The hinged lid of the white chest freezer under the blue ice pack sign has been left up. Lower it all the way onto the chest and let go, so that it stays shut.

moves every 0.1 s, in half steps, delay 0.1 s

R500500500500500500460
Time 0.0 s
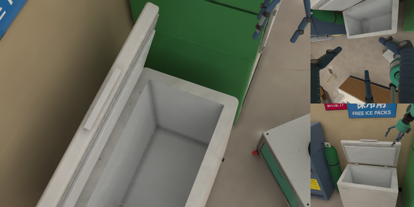C564 R568736418470589465476528593128e715683424

R481504497502498501460
R452512493504494505460
R421520488509490509460
R404524486511488510460
R396524487511488513460
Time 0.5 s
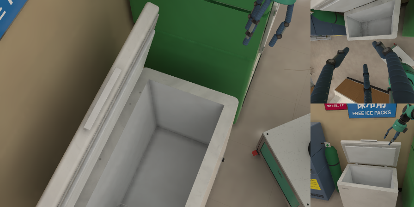C564 R556738416468589468471523593088e708683426

R388526485513488514460
R391526484515486515460
R394524483515484515460
R393526485515484515460
R392526487517486515460
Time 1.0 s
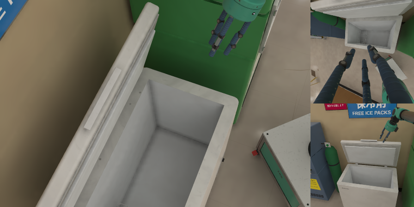C564 R528745412463589474457508590047e686683427

R393526485517486515460
R393526485517484515500
R391526484518484514500
R391524484518486514500
R391524484518486514500
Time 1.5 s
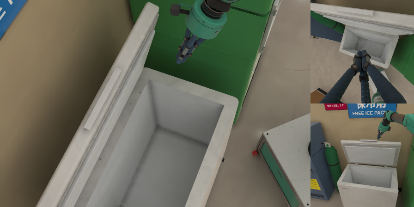C564 R501752408457589483445489583002e663688426

R392524487516486513500
R393524485517486511500
R392526487515488510500
R393526485515490510500
R393524485513490509500
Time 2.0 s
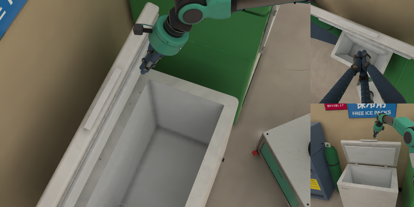C564 R473759404452587490437474573002e638697422

R393524485511490508500
R392524487510492507500
R392526487508494506500
R395526486
R407522488502498505500
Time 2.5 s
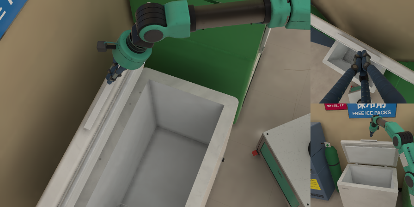C564 R445766400449586494433465565002e612714418

R426516491
R449508494
R466506496
R481504497
hold
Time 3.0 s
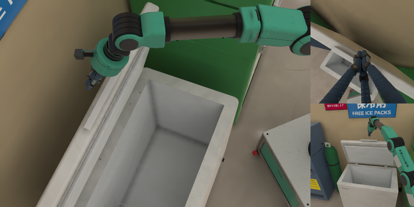C564 R430770398448585494433463564002e594731415

hold
hold
R497502501
R486516506
R471534512
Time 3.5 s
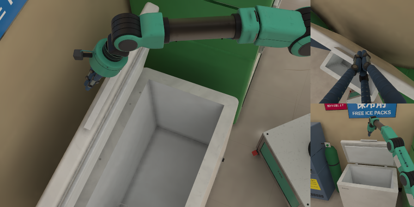C564 R429770397447585494433463564002e593732415

R456558515502500501500
R451568517
R456576515
R464578513
R492566503
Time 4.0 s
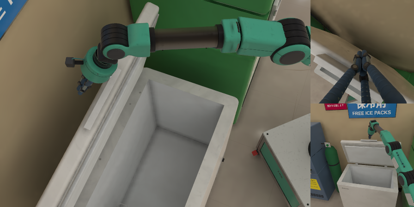C564 R418787401447585495433462564002e583745416

R521550491
R544522485
R553510480
R566512473499500497500
R585518463498500495500
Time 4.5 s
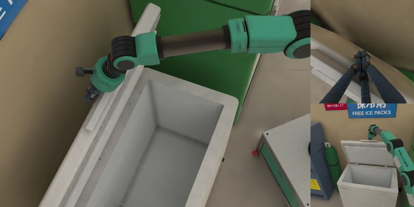C564 R425796399446584495434462564002e591736416

R599522457497498496500
R605526455497498496500
R610532454498498495500
R607536454498498495500
R604544457497498496500
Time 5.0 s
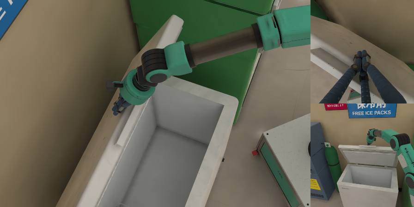C564 R450803388448585492432464564002e611718413

R602548456496500495500
R601552458
R598558459497498492500
R596564460
R593570460497496494500
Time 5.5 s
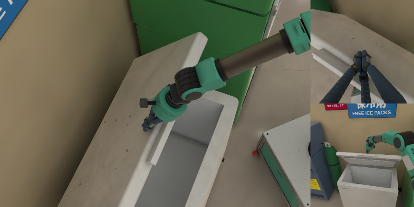C564 R475817378449586490431467564002e627708411

R587576462497498494500
R585580463497498494500
R578584466498498495500
R577590468498498495500
R572592470498498495500
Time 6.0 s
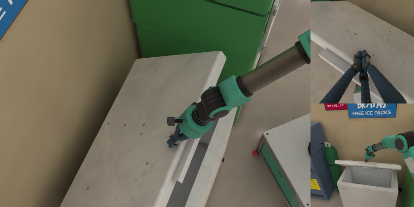C564 R496836369451586487429469564002e636705409

R568596470497498494500
R564600472
R559604474498498495500
R552608478498498495500
R549608480
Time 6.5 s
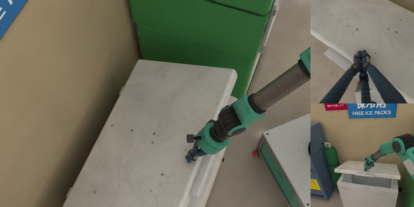C564 R512861363453587484428472563002e636709405

R543612482497498496500
R541612483
R532606485
R524596488
R516578490499500497500
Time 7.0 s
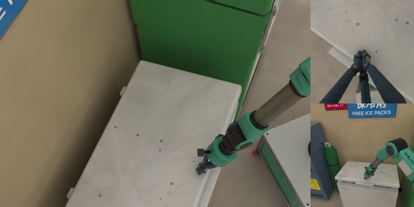C564 R522888359455587483427474563002e627719399

R513564493
R507550495
R506540497
R502526496
R503520499
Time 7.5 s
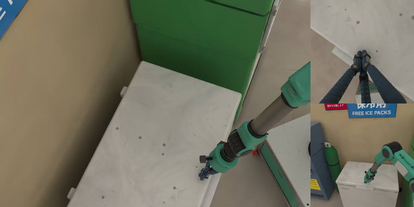C564 R524902357456588483426475563002e620728395

R500512500
hold
hold
R505482503500500500540
R513454505500500500540
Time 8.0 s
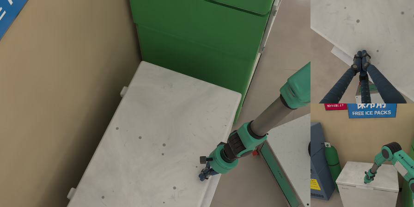C564 R524903357456588482426475563002e619729395

R524422510500500500540
R536410514500500500540
R545406517500500500540
R551408520500500500540
R551420520501500498540
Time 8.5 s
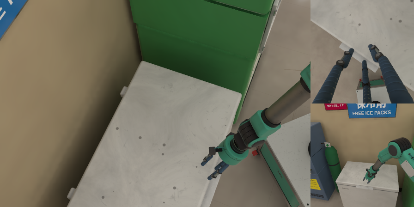C564 R534880361455587482427475563073e638712402

R549434519501500498540
R539452516501500498531
R526468511
R511484506
hold
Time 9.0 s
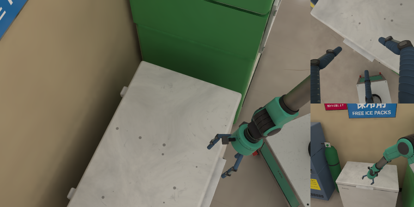C564 R543869365455588482426475563128e649705407

hold
R500500500
hold
hold
hold
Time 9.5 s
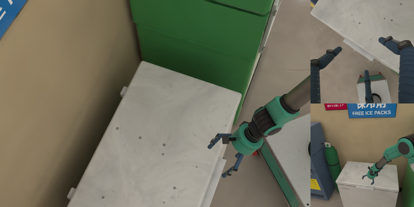C564 R543869365456588482426475563128e650704407

hold
hold
hold
hold
hold
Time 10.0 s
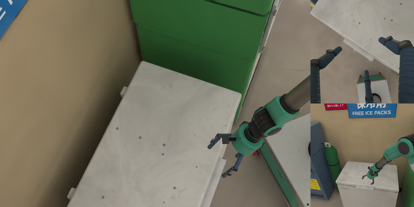C564 R543869365456588482426475563128e650704407

done
